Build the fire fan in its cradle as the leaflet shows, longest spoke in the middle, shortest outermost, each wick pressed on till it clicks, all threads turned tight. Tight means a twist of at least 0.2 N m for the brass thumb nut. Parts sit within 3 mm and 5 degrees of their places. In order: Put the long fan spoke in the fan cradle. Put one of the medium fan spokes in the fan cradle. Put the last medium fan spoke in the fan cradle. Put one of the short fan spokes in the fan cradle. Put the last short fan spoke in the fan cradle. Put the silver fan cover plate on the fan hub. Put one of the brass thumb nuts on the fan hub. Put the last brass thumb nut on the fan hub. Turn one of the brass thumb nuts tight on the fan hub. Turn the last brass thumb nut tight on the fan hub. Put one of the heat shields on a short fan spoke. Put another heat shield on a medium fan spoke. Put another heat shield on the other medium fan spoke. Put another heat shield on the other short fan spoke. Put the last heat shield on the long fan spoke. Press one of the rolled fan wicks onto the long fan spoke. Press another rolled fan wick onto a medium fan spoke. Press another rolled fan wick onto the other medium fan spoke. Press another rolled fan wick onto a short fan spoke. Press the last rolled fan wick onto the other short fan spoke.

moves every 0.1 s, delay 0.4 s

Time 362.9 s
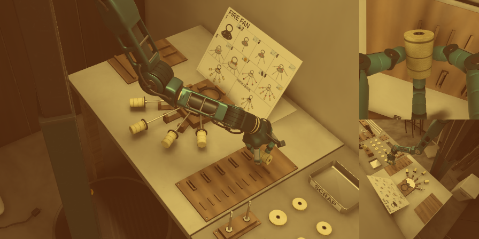C546 R566808517523597502412521457032t500474651i522513652m481511651e478743535

R494497530479463499500i484489492
R494497530479463499500i484488492
R494496532481463498500i484488492
R493495534483463497500i484488492
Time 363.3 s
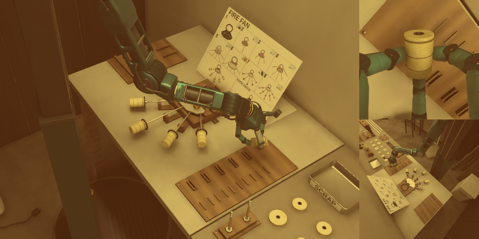C546 R564806529530595489450506414032t500474651i522513652m481511651e475745540

R493494535485464496500i484488492
R491493536486464496500i485488492
R490493537487464495500i485488492
R488494538487464495500i485488492
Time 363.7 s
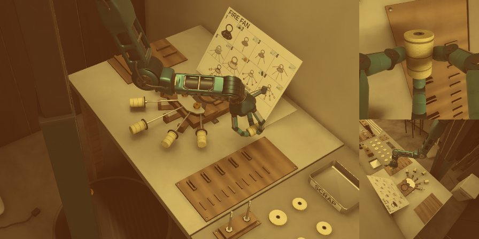C546 R562804542542589482500480402032t500474651i522513652m481511651e472747545

R487495538487464495500i485487492m509494496
R486494538487464495500i485487492
R483495538488465495500i485487492
R482495538489465494500i485487491m509494495
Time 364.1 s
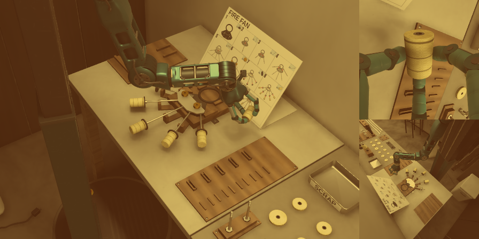C546 R558802557556583490545460420032t500474651i522513652m481511651e468748549

R480496537489465495500i485487491m509494495
R479496537489465495500i485487492m509494496
R477497536490466495500i485487492m509494496
R475498535490466494500t500512495i485487492m509494496
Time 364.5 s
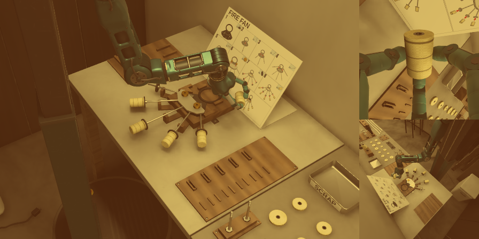C546 R552799574563577506572444459032t500474651i522513652m481511651e463749552

R473499533490466494500i485487492m509494496
R472500532490466495500i485487492m509494496
R471500531490466495500i485486492m509494496
R470501530491465495500i485486491m508494496
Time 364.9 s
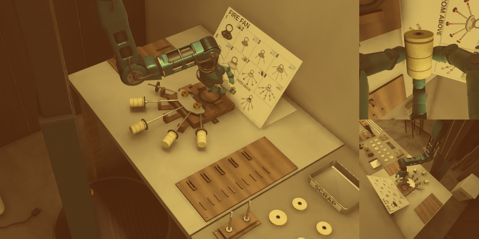C546 R541798591561574528575434512032t500474651i522513652m481511651e458750553

R468501528491465494500i485486491m508494496
R467501527491465494500i485486491m508494496
R466503524490465494500i485486491m508494496
R465504523490465494500i485486491m508494496
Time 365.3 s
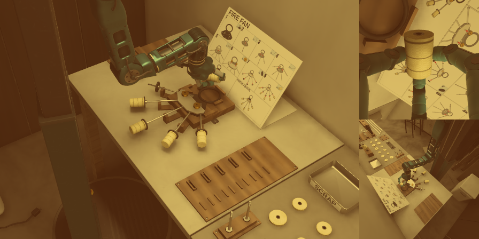C546 R528798604548575545553434554032t500474651i522513652m481511651e454750554

R464504521491465494500i485486491m508494496
R463504519491465494500i485486491m508494496
R463505517491464493500i485486491m507494496
R462505515490464493500i485486492m507494497
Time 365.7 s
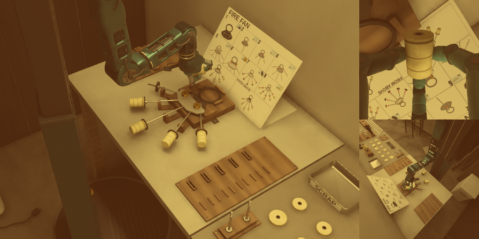C546 R516799613533578553518440578032t500474651i522513652m481511651e451751553

R462505512490464493500i485486491m507494497
R463506510491464492500i485486491m507494497
R464506508491463492500i485486492m507494497
R464506506490463492500i485485492m507494497
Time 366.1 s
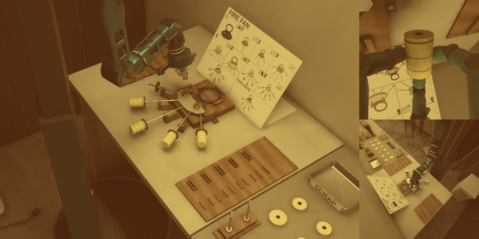C546 R498802622511585552465454582032t500474651i522513652m481511651e448751552

R467505503490463490500i485485491m507494497
R471504500490463487500t500513495i485485491m507494497
R474503498490462486500i485485491m507494497
R475503497490462487500i485485491m507494497
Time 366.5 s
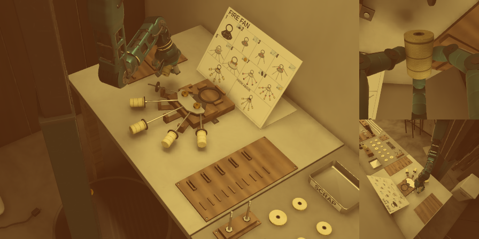C546 R484804624497590543428469561032t500474651i522513652m481511651e446751550

R476504497490462488500i485485491m507494497
R476505497489461489500i485485491m507494497
R476507497489461491500i485485491m507494497
R476509497489461493500i485485491m507494497
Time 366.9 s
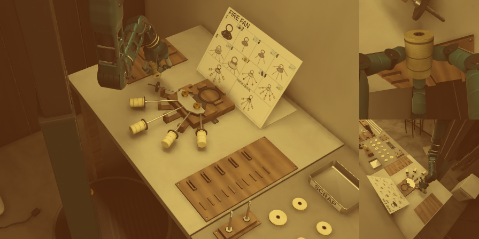C546 R473806623496596527402491517032t500475651i522513652m481511651e445751546

R479515497490465495500i485485491m507494497
R482521497491471497500i485485491m506494497
R489525498494483499500i485485491m506494497
R496525500498493500500t501512495i485485491m506494497
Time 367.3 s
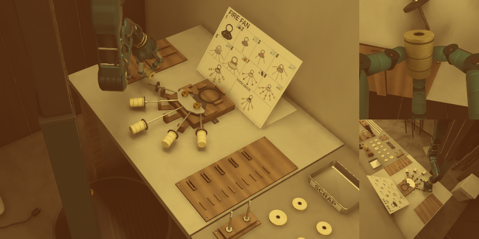C546 R463809622500600509407503463032t500475651i522513652m481511652e445751544

R500517500i485485491m506494497
R500507499i485485491m506494497
R500501499i485484491m506494497
Ri485484491m506494497
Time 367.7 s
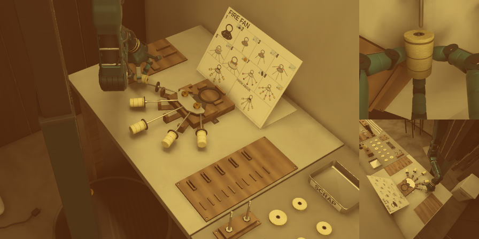C546 R458818621501600500421501438032t500475651i522513652m481511652e446751544

Ri485484491m506494497
R501500500500501500500i486484491m506494497
R503501499499502500500i486484491m506494497
R505501498i486484491m506494497
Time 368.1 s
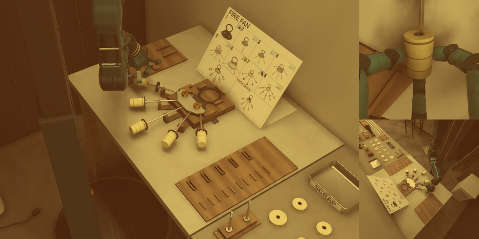C546 R458820621501600501421502438032t500475651i522513652m481511652e446751544

R506500498i486484491m506494497
R506500497i486484491m506494497
R508500496t501511495i486484491m506493496
R510500495i486484491m507493496
R511500494i486485491m507493496
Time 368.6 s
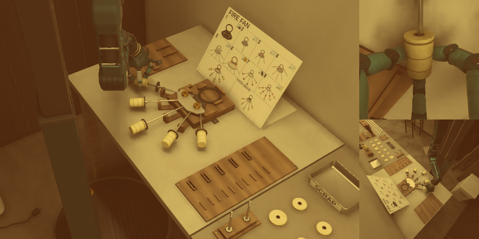C546 R459820621501600500420501440032t500475651i522513652m480511652e446751545

R502500499500500500500t500510497i484491493m514492493
R501501499499500499500
R502500498
R503500498
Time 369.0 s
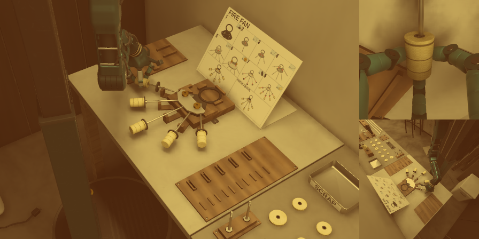C546 R459820621500600501420501440033t500475651i522513652m479512652e445751544

hold
hold
R498501499499500498500t500511495i484490492m512493494
R494501500
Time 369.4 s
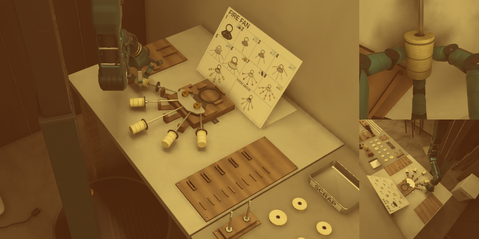C546 R459820621500600501420500440032t500475652i522513652m480511651e446751544

R494501501i484490492m510494495
hold
hold
Ri484489492
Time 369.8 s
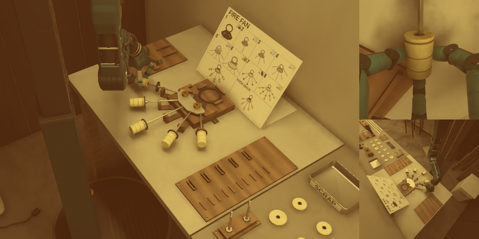C546 R458820620502600500420501440032t500474651i522513652m481511651e446751545

R501499500500499500500i484489492
R502500499500499499500i484489492
R503502498499498497500i484489492m510494496
R504502498i484489492
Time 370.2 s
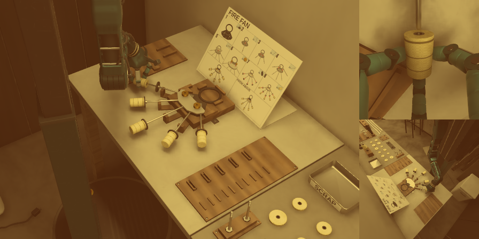C546 R457821621502600500420501440032t500474651i522513652m481511651e446751545

R504501499i484488492
R505500498i484488492
R506500497i484488492
R506500497i484488492
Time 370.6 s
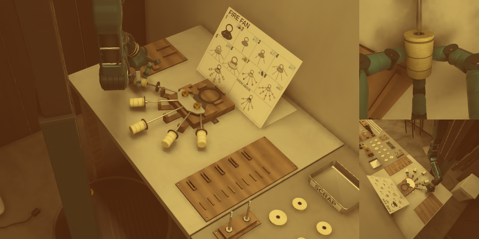C546 R458821620505600499421503438032t500474651i522513652m481511651e446751545

R506500498i484488492
R506500498i484488492
R506500498i485488492
R505500498i485487492
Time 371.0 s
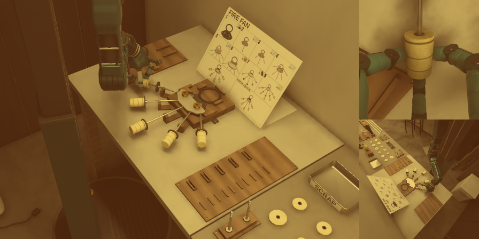C546 R460821619505600499421503438032t500474651i522513652m481511651e446751544

R506500498i485487492
R506500498i485487492
R506500498i485487492
R505501498i485487492
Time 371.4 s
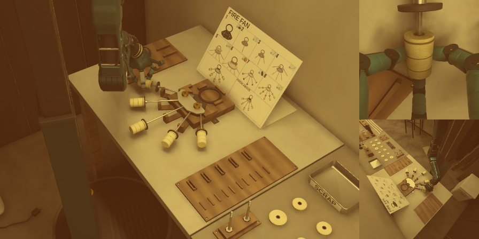C546 R463821619505600499421503438032t500474651i522513652m481511651e446751543

R505501498i485487492
R505500498i485487492
R506500498i485487492
R506501498i485486492m509494496
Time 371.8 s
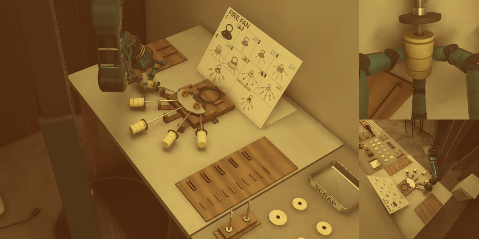C546 R465821618505600499421503438032t500475651i522513652m481511651e445751543

R506501498i485486492
R506501498i485487492
R506501498i485486492
R505501498i485486492
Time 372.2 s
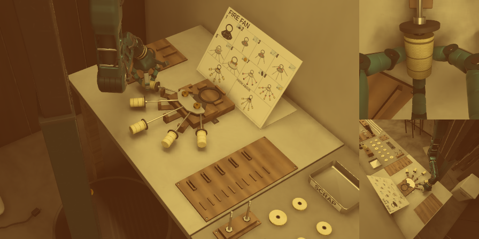C546 R467821617505600499421503438032t500475651i522513652m481511651e445751542

Ri485486492
R502501499t501512496i485486492
R500501500i485486492
R499501501i485486492
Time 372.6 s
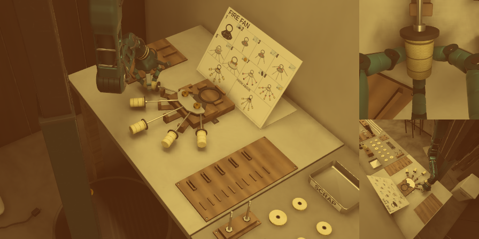C546 R468821616504600499421503438032t500475651i522513652m480511651e445751541

R498501501t501512495i485486492m509495496
Ri485486491
Ri485486491
Rt501512495i485486492
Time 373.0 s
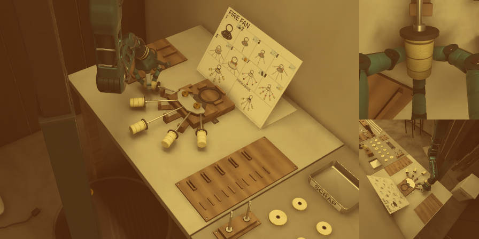C546 R468821616504600499421503438032t500475651i522513652m481511651e445751542

Rt501512495i485486492m508495497
R499501501t500509496i489490494m506497497
Rt500503499i496496498m502499499
Rt500499500i501500500m499500500
Rt500499500m499501500
Rt500498500i501501500m498501500
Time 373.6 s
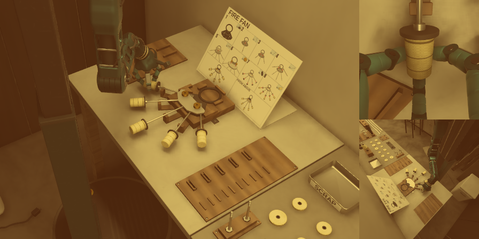C546 R468821617505600499421503438033t500474651i523513652m481511651e445751542

R499500500t500498500i501501500m497501500
Rt500494500i505503500m493504501
Rt500488501i510506500m488507501
Rt500484501i514508500m484509501
Rm486508501
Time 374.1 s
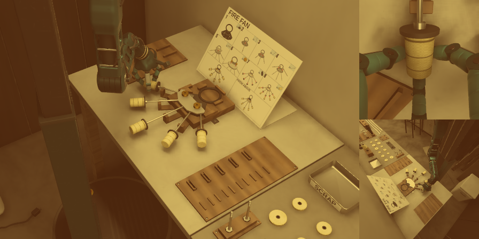C546 R467821617505600499421503438037t500472652i525514652m479512651e445751542

hold
R501500500
hold
R500499500
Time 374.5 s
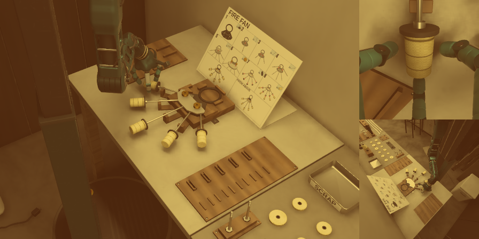C546 R467821617505600499421503438070t500456653i538522653m463521652e445751542

R500496500
R499486500
R499474500
R499462500
R500455500
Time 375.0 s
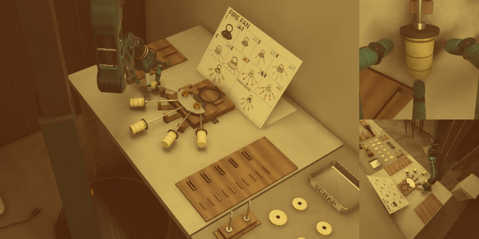C546 R467821617505600499421503438074t500455653i539523652m461523653e445751542

R501461500
R501472500
R501486500
R500495500
